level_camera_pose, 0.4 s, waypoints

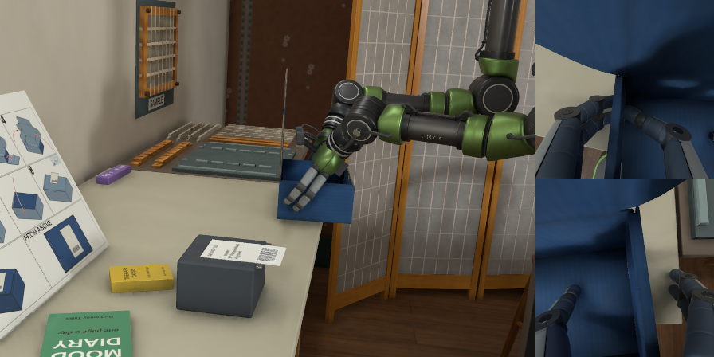R 114 391 1511, -37 93 4, 8 -2 100, 121, tips 0 -70 146, 12 68 147, -12 68 146. L 75 371 1307, -57 82 -5, 4 9 100, 2, tips 0 5 138, 12 -16 144, -12 -14 144. Base. Camera 1209, 1 24 97, 100 -6 0
R529598628463593504508498600121t500500500i500500500m500500500 L519593577443582495504509600002t500500500i500500500m500500500 B500500500

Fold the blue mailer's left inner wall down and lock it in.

R529600628463593507507495600120t500502501i500501500m500501500 L519595576445582512504488599000t500485493i500520493m500519493
